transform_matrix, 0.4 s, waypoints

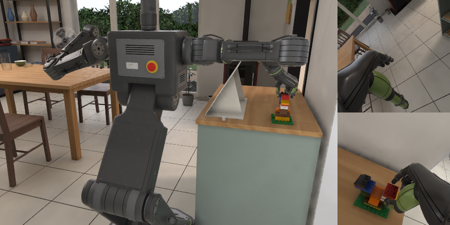R 330 -548 944, 34 2 -94, 5 -100 0, 26, tips 16 18 124, 16 75 126, 7 44 65, -10 42 58, -22 41 53. L 387 444 1028, 0 0 -100, -100 0 0, 96, tips 15 12 123, 21 -106 124, 4 -106 125, -13 -107 122, -28 -104 102. Base. Camera -1017 -465 1265, 89 33 -31, 35 -94 0
right matrix: 0.940 0.046 0.338 0.330 0.042 -0.999 0.019 -0.548 0.339 -0.004 -0.941 0.944; gripper: 0.026; thumb: 0.016 0.018 0.124; index: 0.016 0.075 0.126; middle: 0.007 0.044 0.065; ring: -0.010 0.042 0.058; little: -0.022 0.041 0.053
left matrix: 0.000 -1.000 -0.001 0.387 -1.000 0.000 -0.001 0.444 0.001 0.001 -1.000 1.028; gripper: 0.096; thumb: 0.015 0.012 0.123; index: 0.021 -0.106 0.124; middle: 0.004 -0.106 0.125; ring: -0.013 -0.107 0.122; little: -0.028 -0.104 0.102
base: 0.000 0.000 0.000

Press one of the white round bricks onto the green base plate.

right matrix: 0.939 0.046 0.340 0.331 0.042 -0.999 0.018 -0.547 0.340 -0.003 -0.940 0.969; gripper: 0.029; thumb: 0.015 0.016 0.124; index: 0.016 0.078 0.126; middle: 0.006 0.044 0.074; ring: -0.010 0.041 0.064; little: -0.021 0.039 0.057
left matrix: 0.000 -1.000 0.001 0.387 -1.000 0.000 -0.001 0.444 0.001 -0.001 -1.000 1.028
